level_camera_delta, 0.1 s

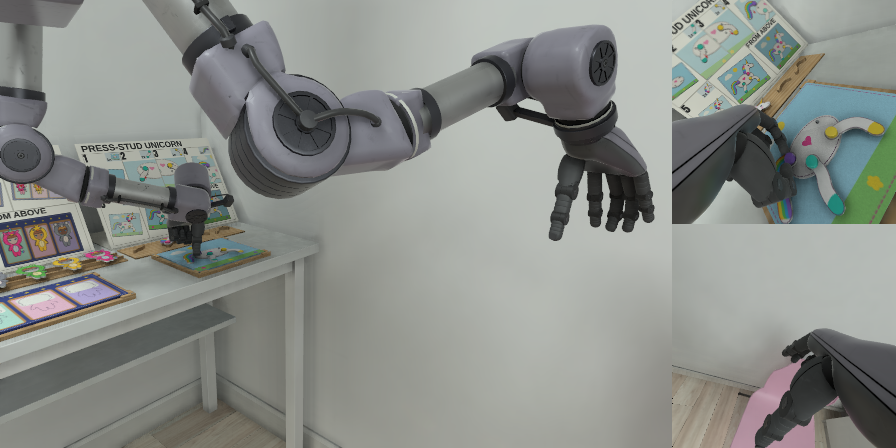R 329 148 588, 0 100 0, 83 0 56, 96, tips 15 -12 123, 26 105 124, 5 106 125, -16 106 122, -40 102 103. L -342 367 1080, 1 100 0, 48 0 -88, 6, tips 16 -30 109, 22 -57 110, 5 -45 63, -12 -43 56, -28 -40 51. Base. Camera 1143, 1 25 97, 100 -2 0

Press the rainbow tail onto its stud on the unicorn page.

Rt500500500 L500503500500500500494t502491496i500507496m500501501r500501500l500501501 B500500500
